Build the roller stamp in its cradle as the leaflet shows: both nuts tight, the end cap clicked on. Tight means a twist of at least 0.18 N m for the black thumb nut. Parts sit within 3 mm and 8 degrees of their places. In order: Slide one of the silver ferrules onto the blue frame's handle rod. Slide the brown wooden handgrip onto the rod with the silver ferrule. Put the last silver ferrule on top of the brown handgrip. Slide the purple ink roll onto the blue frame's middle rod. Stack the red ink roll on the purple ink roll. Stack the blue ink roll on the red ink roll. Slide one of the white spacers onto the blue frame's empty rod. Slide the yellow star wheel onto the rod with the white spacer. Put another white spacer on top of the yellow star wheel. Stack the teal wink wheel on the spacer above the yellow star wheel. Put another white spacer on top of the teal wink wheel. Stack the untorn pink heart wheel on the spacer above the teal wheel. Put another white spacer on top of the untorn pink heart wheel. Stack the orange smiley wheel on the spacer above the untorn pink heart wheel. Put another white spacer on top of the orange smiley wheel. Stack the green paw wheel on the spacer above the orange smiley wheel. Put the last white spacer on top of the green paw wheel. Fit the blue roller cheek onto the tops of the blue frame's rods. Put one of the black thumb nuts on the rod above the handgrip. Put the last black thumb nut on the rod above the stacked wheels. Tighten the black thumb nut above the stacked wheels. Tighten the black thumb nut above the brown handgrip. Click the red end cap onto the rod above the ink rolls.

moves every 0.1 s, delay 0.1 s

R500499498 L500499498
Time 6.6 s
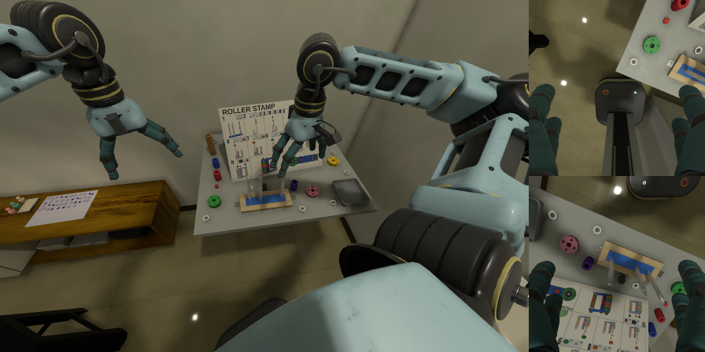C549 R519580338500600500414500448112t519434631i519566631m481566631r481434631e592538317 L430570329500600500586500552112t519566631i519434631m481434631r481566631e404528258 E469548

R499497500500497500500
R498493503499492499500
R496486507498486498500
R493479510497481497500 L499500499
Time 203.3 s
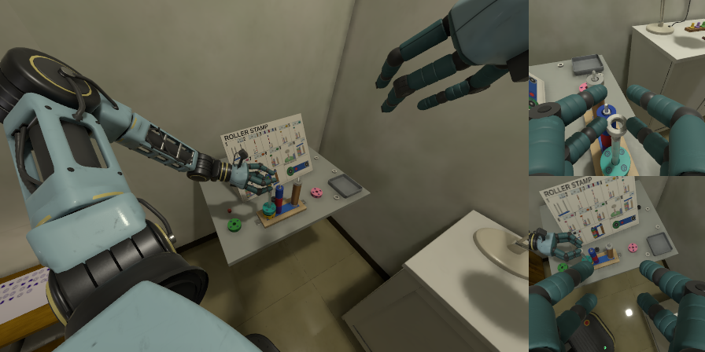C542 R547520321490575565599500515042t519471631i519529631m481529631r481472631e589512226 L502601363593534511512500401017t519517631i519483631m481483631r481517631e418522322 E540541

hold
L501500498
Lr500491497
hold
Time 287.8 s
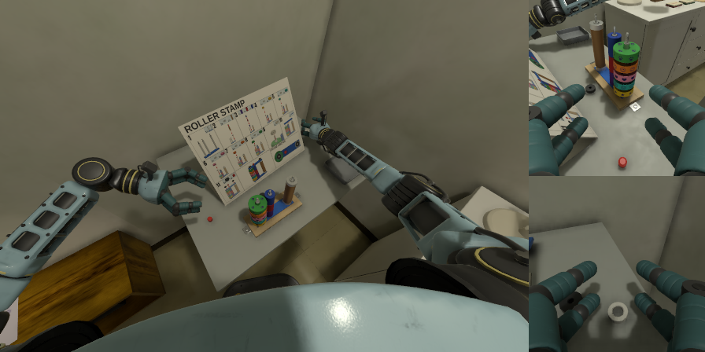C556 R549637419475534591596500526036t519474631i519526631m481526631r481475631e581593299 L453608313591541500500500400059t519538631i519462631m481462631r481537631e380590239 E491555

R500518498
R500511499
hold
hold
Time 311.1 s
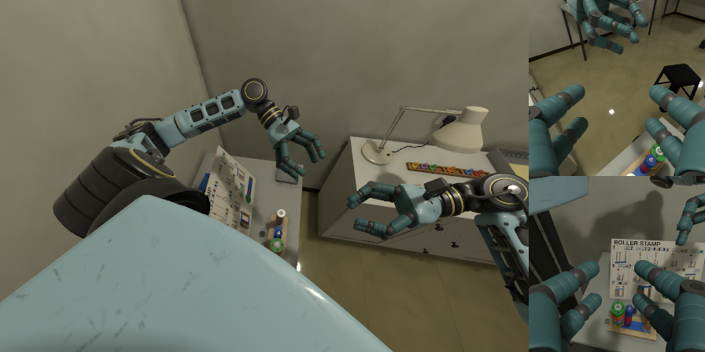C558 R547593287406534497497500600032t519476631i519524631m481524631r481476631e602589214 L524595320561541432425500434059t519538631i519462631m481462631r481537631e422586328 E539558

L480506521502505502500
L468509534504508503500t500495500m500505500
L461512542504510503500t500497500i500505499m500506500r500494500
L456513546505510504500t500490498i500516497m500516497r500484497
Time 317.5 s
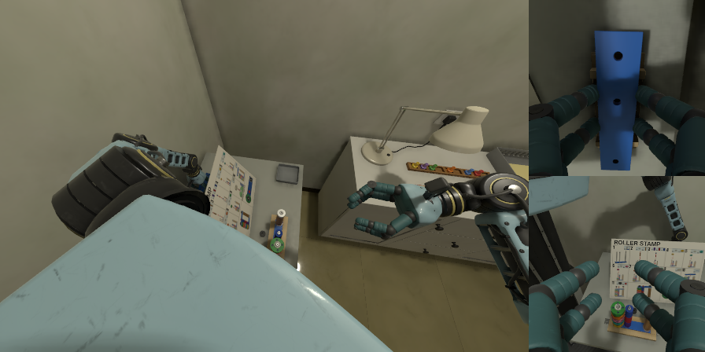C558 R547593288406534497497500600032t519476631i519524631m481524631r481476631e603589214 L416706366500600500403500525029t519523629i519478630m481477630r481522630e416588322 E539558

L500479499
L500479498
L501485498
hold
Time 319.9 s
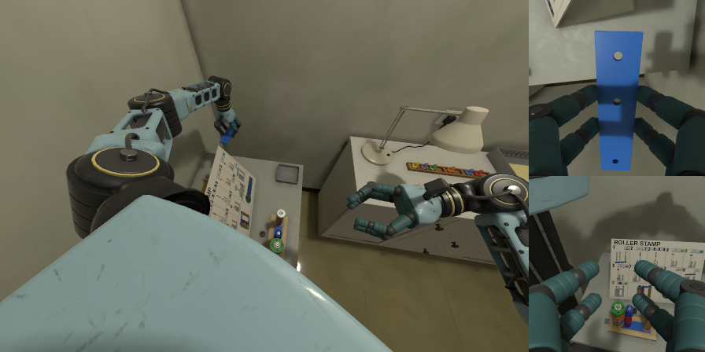C558 R547594287406534497497500600032t519476631i519524631m481524631r481476631e602589213 L458651408499600500404499528029t519523629i519478630m481477630r481522630e433573339 E539558

L554480458
L549488449499502499500
L545495443e489494497
L539502439499501499500e490497496
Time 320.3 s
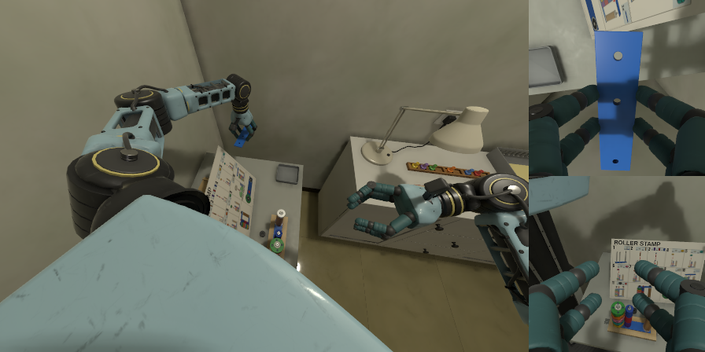C558 R547594287406534497497500600032t519476631i519524631m481524631r481476631e602589213 L476644395499600501405499531029t519523629i519478630m481477630r481522630e428571338 E539558

L535506436
L530510434
L527513433
L523515432499499499500
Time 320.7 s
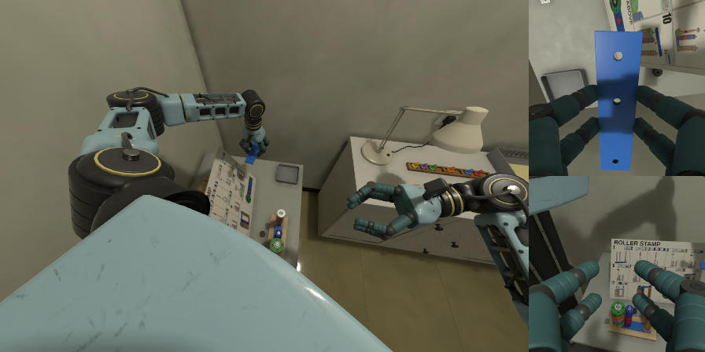C558 R547594287406534497497500600032t519476631i519524631m481524631r481476631e602589213 L488647374499600501405499531029t519523629i519478630m481477630r481522630e424570337 E539558

L520517431499498499500
L517517430499497499500
L515517430498496499500
L514518430498496500500
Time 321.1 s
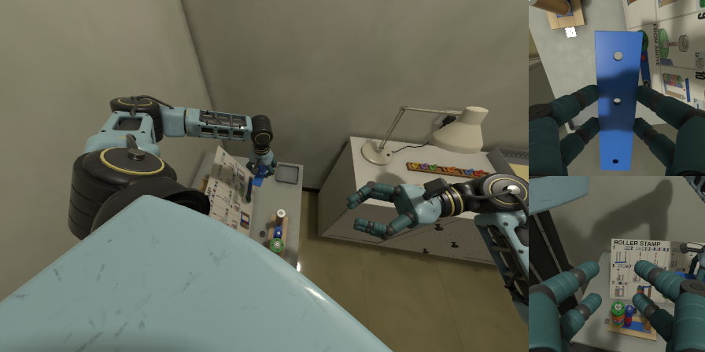C558 R547594287406534497497500600032t519476631i519524631m481524631r481476631e602589213 L495652351500600501404499529029t519523629i519478630m481477630r481522630e424573336 E539558

L513518430499495500500
L512518431499495500500
L511517431500495499500t500476490i500540476e516523496
L512516431500495499500
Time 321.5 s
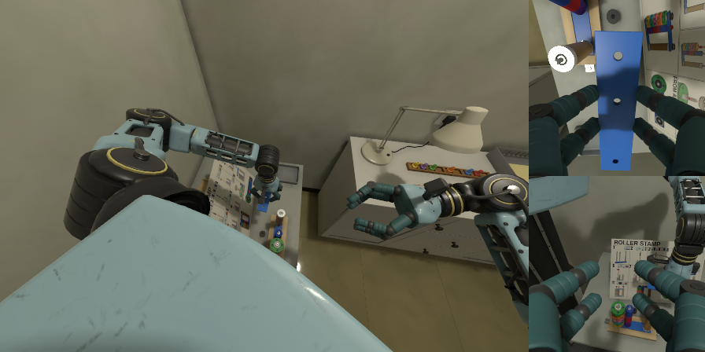C558 R547594288406534497497500600032t519476631i519524631m481524631r481476631e602589214 L500659327500600500403499523029t519523629i519478630m481477630r481522630e426580334 E539558

L512515432500495500500
L511512441499496500500
L509509452499497500500
L506505470
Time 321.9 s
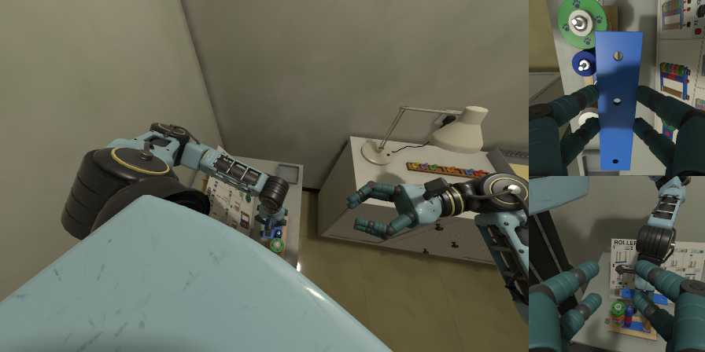C558 R547593288406534497497500600032t519476631i519524631m481524631r481476631e602589214 L503664306500600501402499518029t519523629i519478630m481477630r481522630e434589332 E539558

hold
hold
hold
hold
hold
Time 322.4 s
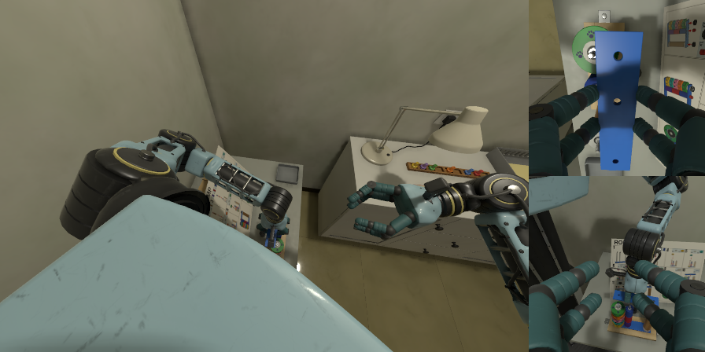C558 R547594288406534497497500600032t519476631i519524631m481524631r481476631e602589214 L505665300500600500401500517029t519523629i519478630m481477630r481522630e437593330 E539558

L499500499
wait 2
L507500499500499500500
L515501498
L518502498
L515504498
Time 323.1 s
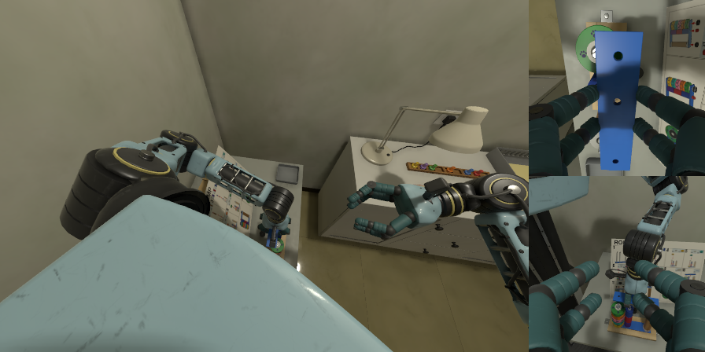C558 R547593288406534497497500600032t519476631i519524631m481524631r481476631e602589214 L507665300500600500401500516029t519523629i519478630m481477630r481522630e439594330 E539558

L508505498
L503506498501499499500
L500508499
L499509499
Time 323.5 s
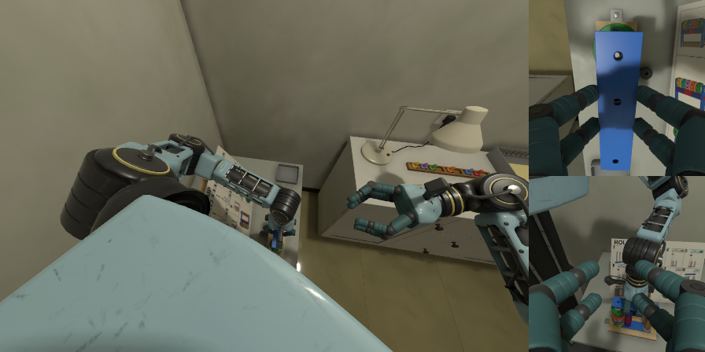C558 R547594288406534497497500600032t519476631i519524631m481524631r481476631e602589214 L510667300500600500401500516029t519523629i519478630m481477630r481522630e442596329 E539558

L499510500
L499510499
L499508499
L499504499
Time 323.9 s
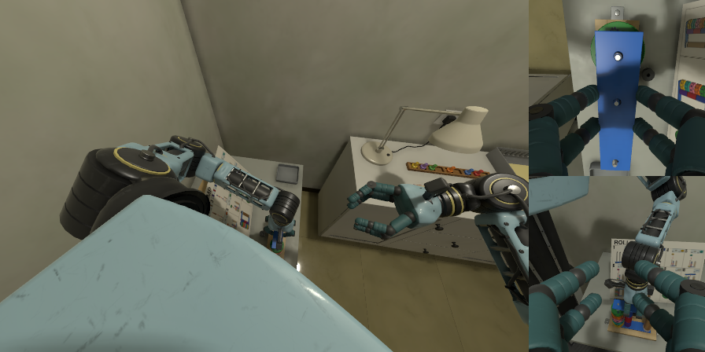C558 R547594288406534497497500600032t519476631i519524631m481524631r481476631e602589214 L511671300500600501401500515029t519523629i519478630m481477630r481522630e442597329 E539558

hold
Lt500477491m500540476
hold
Lt500482494i500532484m500532484r500469485
Lt500494499i500512497m500512497r500489497
Lt500501500i500499500m500499500r500501500
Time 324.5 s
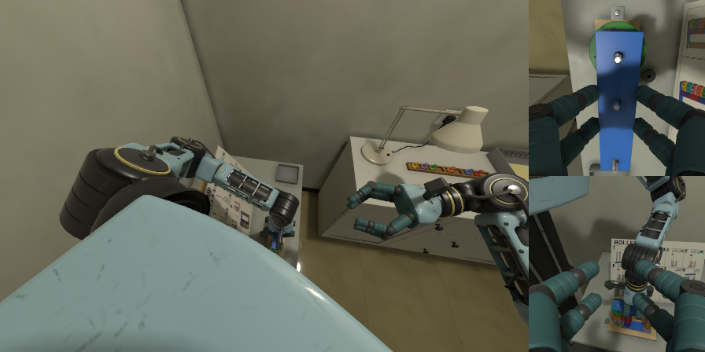C558 R547594288406534497497500600032t519476631i519524631m481524631r481476631e602589214 L510672300500600500401500515029t519523630i519478630m481477630r481523630e442598328 E539558

Lt500503500i500497500m500497500r500503500
Lt500503500i500496500m500496500r500503500
hold
hold
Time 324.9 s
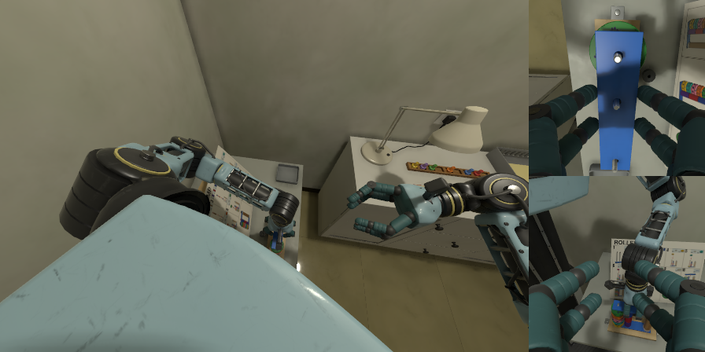C558 R547594288406534497497500600032t519476631i519524631m481524631r481476631e602589214 L510672300500600500401500515036t519526630i519474631m481474631r481526630e442598328 E539558

Lt500501500i500497500m500498500r500503500
Lt500502500m500498500
Lt500502501
Lt500502501r500502501
hold
Lm500499500
Li500499500
L500498501
L501494509
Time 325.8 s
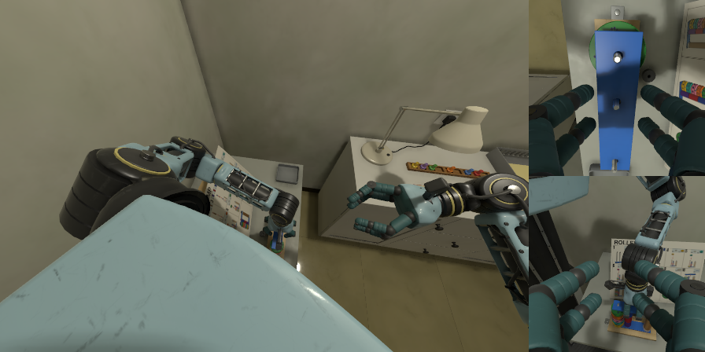C558 R547594288406534497497500600032t519476631i519524631m481524631r481476631e602589214 L510672300500600500401500515043t519530631i519471631m481471631r481530631e442598328 E539558

L503487520
L508479533
L515473542
L523471546
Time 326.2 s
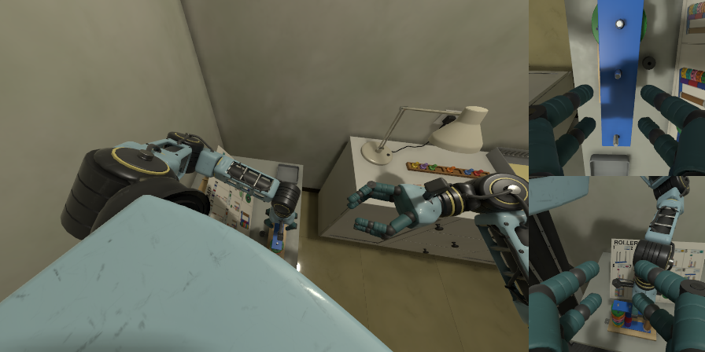C558 R547593288406534497497500600032t519476631i519524631m481524631r481476631e602589214 L512667308500600501401500515043t519530631i519470631m481470631r481530631e442595330 E539558

L531473544
L536475541e529489511
L539477539500500500500
L540477538
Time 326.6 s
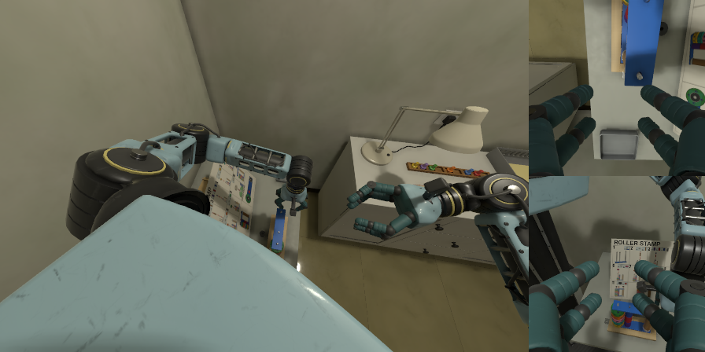C558 R547594288406534497497500600032t519476631i519524631m481524631r481476631e602589214 L523658323500600500401500515043t519530631i519470631m481470631r481530631e447591334 E539558

L538479536
L533484532
L525490526
L515495516
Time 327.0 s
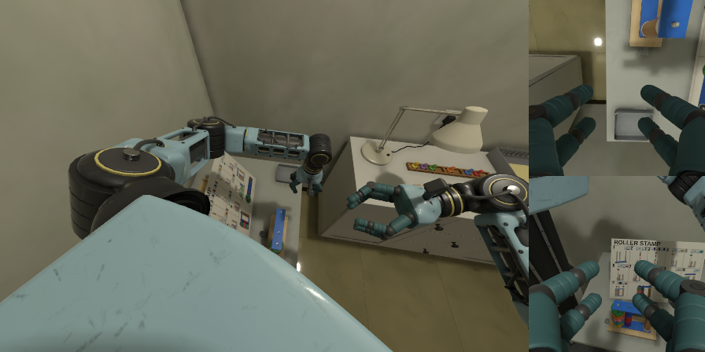C558 R547594287406534497497500600032t519476631i519524631m481524631r481476631e602589213 L536652335499600499401500515043t519530631i519470631m481470631r481530631e458588336 E539558

hold
hold
hold
hold
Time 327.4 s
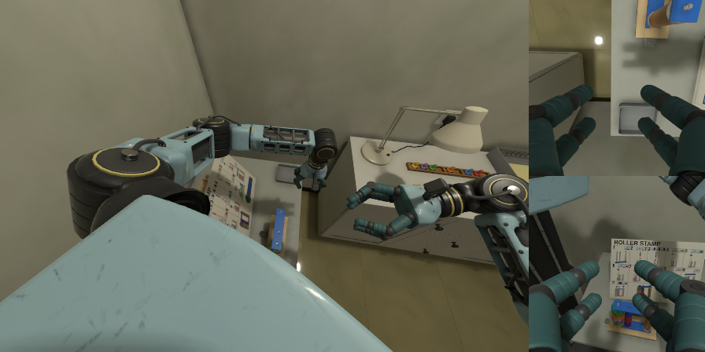C558 R547594287406534497497500600032t519476631i519524631m481524631r481476631e602589213 L539651338500600500401500515043t519530631i519470631m481470631r481530631e462587336 E539558

R499503499e500504502 L499503499e501502501
R499508499e500509502 L499508499e502507501
R499515499e500516502 L499515499e502515500
R499521499e500521501 L500521499e502521500
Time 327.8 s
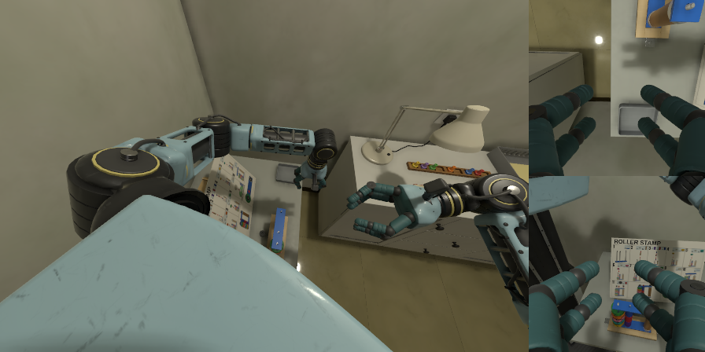C558 R547594287406534497497500600032t519476631i519524631m481524631r481476631e602588213 L539651338500600500401500515043t519530631i519470631m481470631r481530631e462586337 E539558

R499527499e499526501 L499527499e502526499
R500531499e499528501 L499531499e502528499
R500531499e499528501 L499531499e502529498
R499529499e499527501 L499528499e502528499
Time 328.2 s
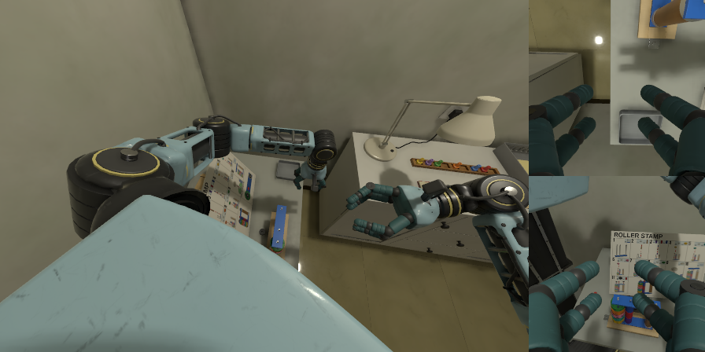C558 R547595287406534497497500600032t519476631i519524631m481524631r481476631e602588213 L539652338500600500401500515043t519530631i519470631m481470631r481530631e462586336 E539558

R499525499e500526502 L499525500e501526500
R499526499e500527502 L499526500e501526500
R499526499e500527502 L499526500e502527500
R499527499e500527501 L499527499e502528499
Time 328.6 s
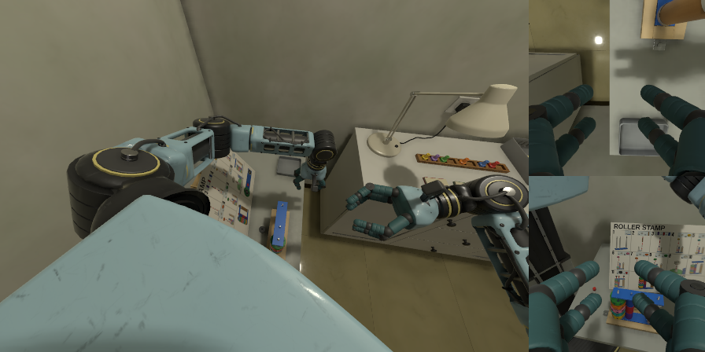C558 R547595287406534497497500600032t519476631i519524631m481524631r481476631e602588213 L539653338500600500401500515043t519530631i519470631m481470631r481530631e462586336 E539558

R499525499e500526502 L499525499e501527500
R499526499e500527501 L499526499e501527500
R499526499e500527502 L499525499e501527500
R499527499e500527502 L500526499e502527500
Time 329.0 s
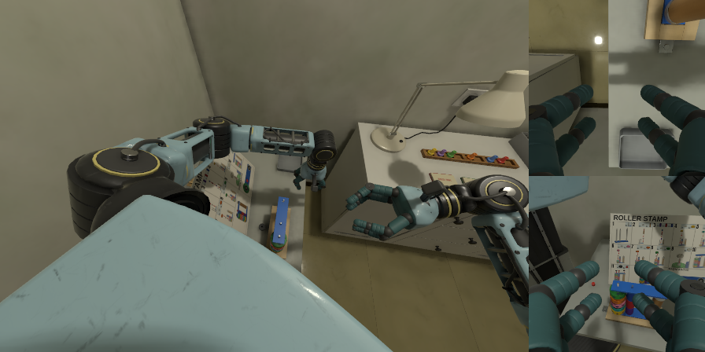C558 R547595287406534497497500600032t519476631i519524631m481524631r481476631e602588213 L538653338500600500401500515043t519530631i519470631m481470631r481530631e462586336 E539558

R499526499e500527502 L500526499e502527500
R499527499e499527501 L500527500e502527500
R500526499e499527501 L499526500e501527500
R499524499e500526502 L499524499e501526500
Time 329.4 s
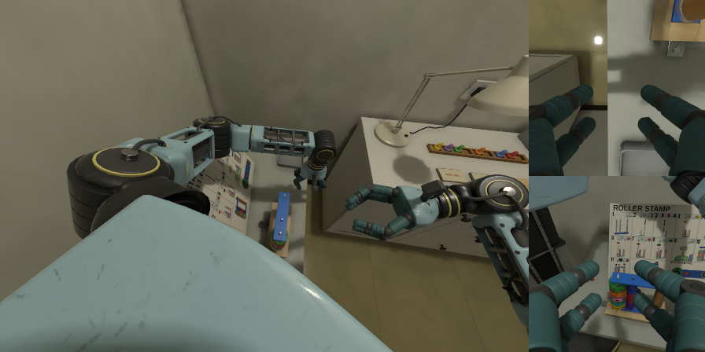C558 R547595287406534497497500600032t519476631i519524631m481524631r481476631e602588213 L539652338500600500401500515043t519530631i519470631m481470631r481530631e463586336 E539558

R499520499e501524502 L499520499e500525501
R499513499e501518502 L499513499e501518501
hold
R499502499
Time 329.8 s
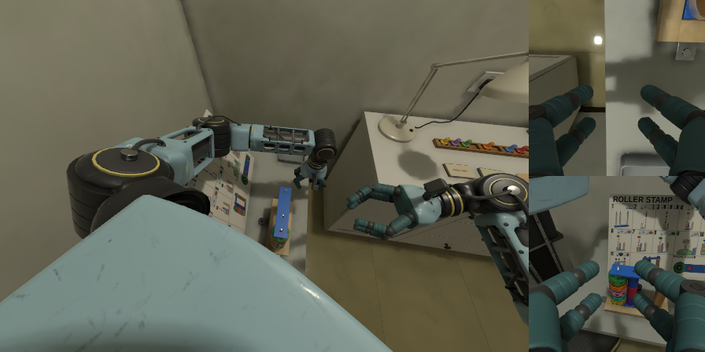C558 R547593287406534497497500600032t519476631i519524631m481524631r481476631e602588213 L538651338500600500401500515043t519530631i519470631m481470631r481530631e462586337 E539558

hold
hold
hold
L494495510498496500500t500499500i500501501m500501501r500498500
L488489521496491500500t500495499i500508499m500508499r500491498
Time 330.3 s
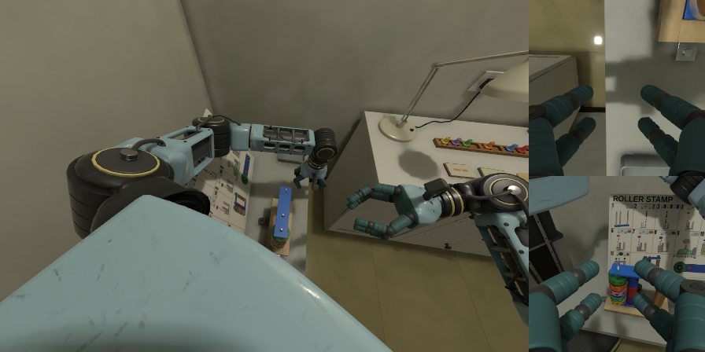C558 R547594287406534497497500600032t519476631i519524631m481524631r481476631e602589214 L539651338500600500401500515043t519530631i519470631m481470631r481530631e462587337 E539558

L481482534494485500500t500499500i500501500m500501500r500499500
R499500500 L476479541493481500500t500494499i500509498m500509498r500490498
L472478544492479500500t500501501i500498501m500498501r500503501
L470479544492479500500
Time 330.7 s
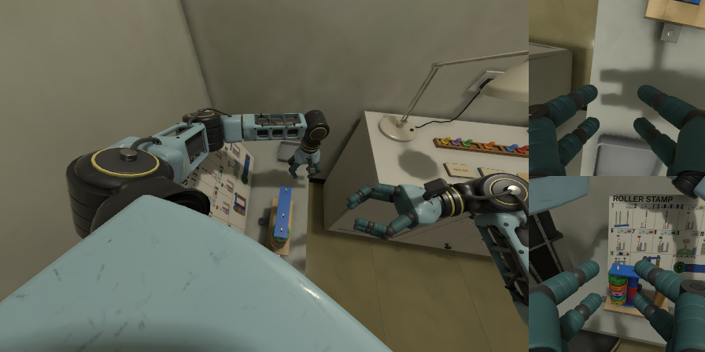C558 R547594287406534497497500600032t519476631i519524631m481524631r481476631e602589213 L532645350501600493400501497034t519526630i519476630m481476630r481524630e458584339 E539558

L469480542492479499500r500505501
L468481540493479499500
L466483539493479498500
L465485537493479498500
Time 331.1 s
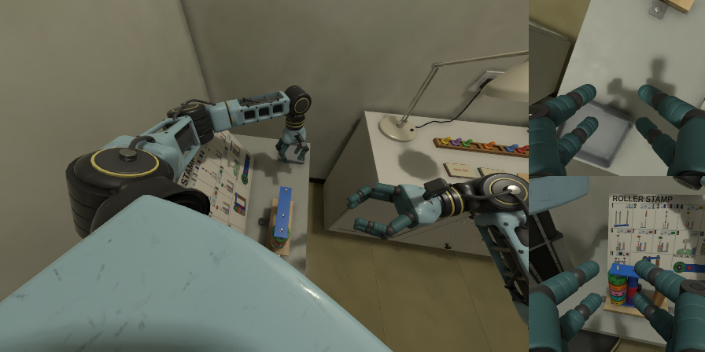C558 R547594287406534497497500600032t519476631i519524631m481524631r481476631e602589213 L522638364505599484404500472039t519528631i519473631m481473631r481528631e451580340 E539558

L464486536493478497500
L464488535493478497500
L464489534493479496500
L463490532493479495500
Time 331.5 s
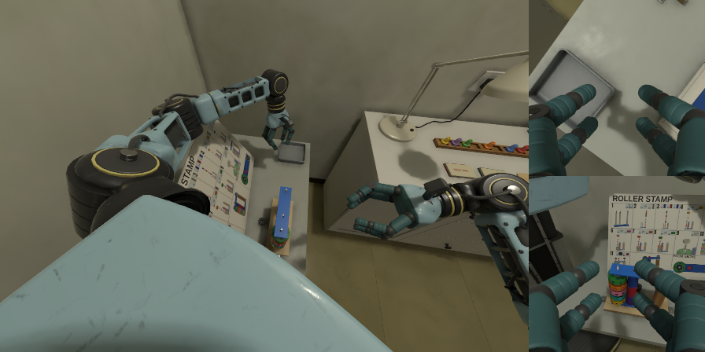C558 R547594287406534497497500600032t519476631i519524631m481524631r481476631e602589213 L510633377514596477414500448039t519528632i519473631m481473631r481528631e444578341 E539558

L462492531494479495500
L461494530494479495500e486492500
L460497529495479494500
L459500528495479494500
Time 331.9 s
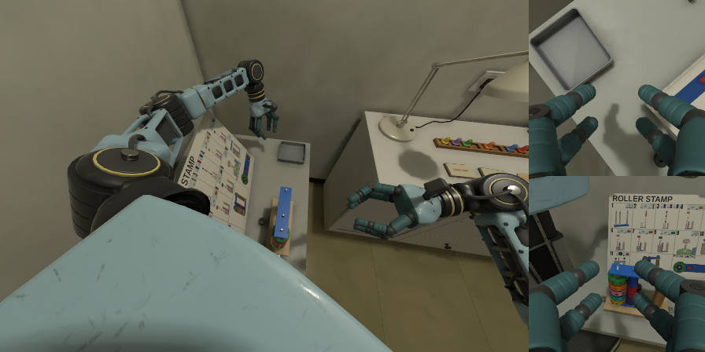C558 R547594287406534497497500600032t519476631i519524631m481524631r481476631e602589213 L497631388526593474430500429039t519528632i519472631m481473631r481528631e438575341 E539558

L459503527495479493500
L458508525495479493500
L457513524496479492500
L456518522497479492500
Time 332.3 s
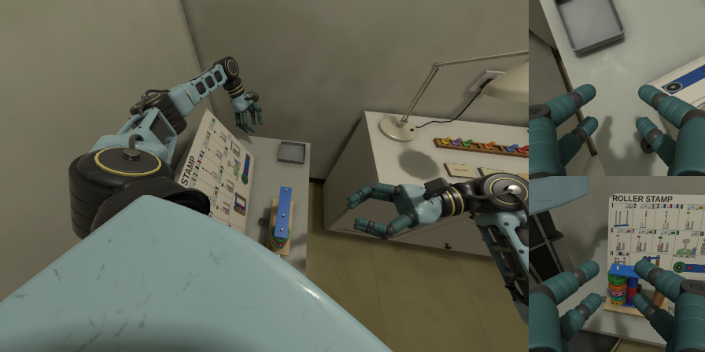C558 R547593287406534497497500600032t519476631i519524631m481524631r481476631e602589213 L484632398540589476450499413039t519528632i519472631m481473631r481528631e434574340 E539558

L456524516497480492500
L458528509497481491500
L465530495498484490500
L473528482498487489500
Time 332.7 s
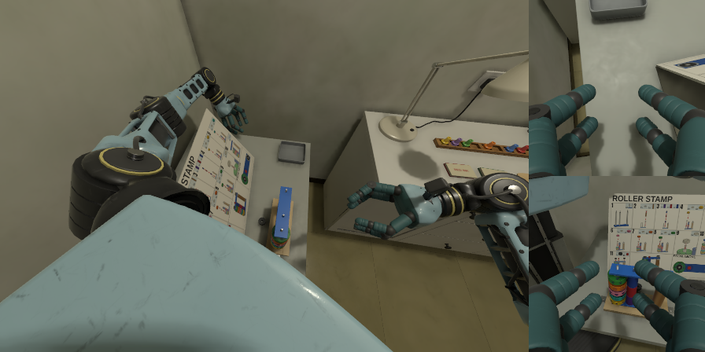C558 R547593287406534497497500600032t519476631i519524631m481524631r481476631e602589213 L469641404554582483472499404039t519528632i519472631m481473631r481528631e434576339 E539558

L483522472498491490500
L490515469498494491500
L496508476499497494500
hold
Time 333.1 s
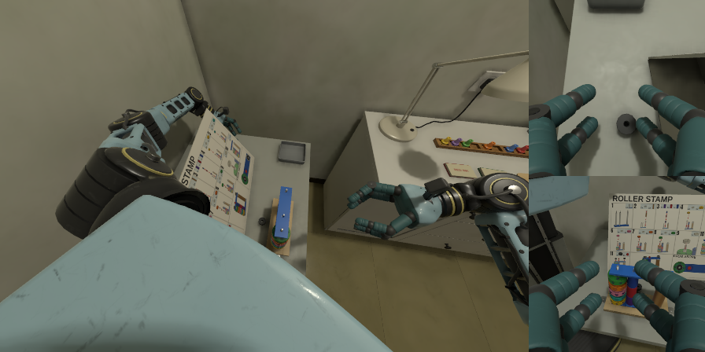C558 R547593287406534497497500600032t519476631i519524631m481524631r481476631e603589214 L463648396565575488482500402039t519528632i519472631m481473631r481528631e422580332 E539558

hold
hold
hold
hold
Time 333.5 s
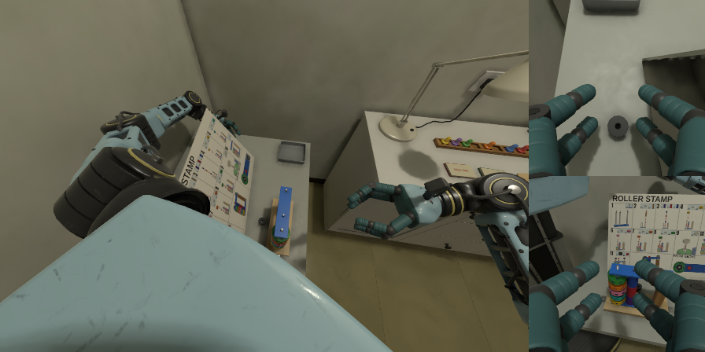C558 R547594288406534497497500600032t519476631i519524631m481524631r481476631e602589214 L463649394566574488483500401039t519528632i519472631m481473631r481528631e418580329 E539558

hold
L501498497
hold
hold
hold
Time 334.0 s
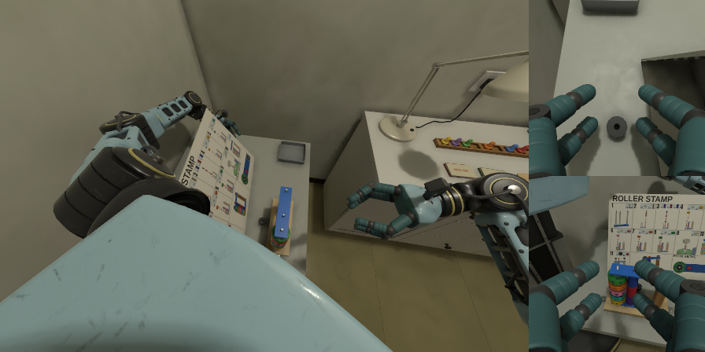C558 R547593288406534497497500600032t519476631i519524631m481524631r481476631e602589214 L463649394566574488483500401039t519528632i519472631m481473631r481528631e418580329 E539558

L500509498
L501520497
L501527497
L501526498
L500517499
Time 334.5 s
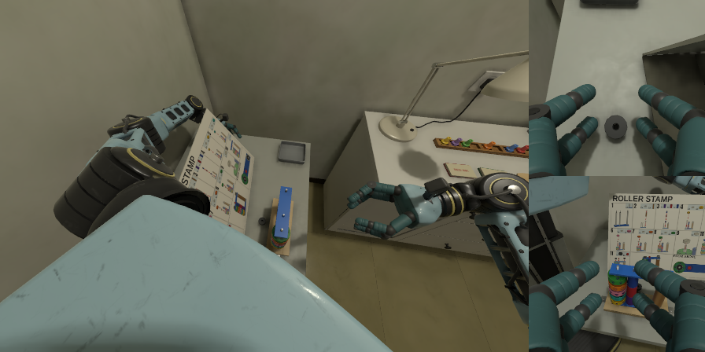C558 R547593288406534497497500600032t519476631i519524631m481524631r481476631e602589214 L464654394566574488483500402039t519528632i519472631m481473631r481528631e421583330 E539558

L500508499
hold
Lt500494500i500506500m500506500r500495500
hold
